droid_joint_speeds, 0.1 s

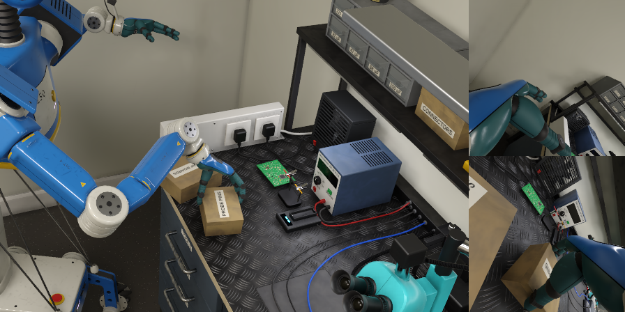R joints 52 32 -55 100 20 -90 43, 604 -71 842, 9 -35 -93, 97 26 -1, 96, tips 15 -8 124, 21 104 124, 4 102 125. L joints -44 33 47 142 72 -34 88, 377 433 1051, 81 -58 -8, -56 -80 21, 96, tips 15 12 123, 21 -106 124, 4 -106 125. Torso joints 565. Base. Camera 613 -1407 2008, 1 80 -60, 99 5 9

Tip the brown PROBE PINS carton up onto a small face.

[-0.02, -0.05, 0.40, -0.29, 0.30, 0.27, 0.09, 0.16, 0.000, 0.000, 0.000, 0.000, 0.000, 0.000, 0.000, 0.000, 0.000, 0.00, 0.00, 0.00, 0.01, 0.00, 0.00, 0.00, 0.00, 0.000, 0.000, 0.000, 0.000, 0.000, 0.000, 0.000, 0.000, 0.000, 0.000, 0.000, 0.000, 0.00]
